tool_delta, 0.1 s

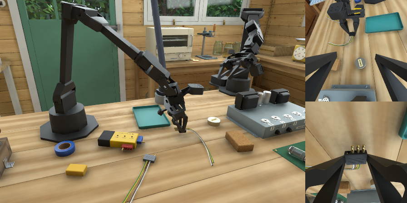R 110 367 627, 36 93 3, -15 2 99, 35. L 289 214 754, -64 66 -39, -27 28 92, 66. Camera 1203, 0 39 92, 100 -1 0

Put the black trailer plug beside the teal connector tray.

R502503512500500499490 L500500500
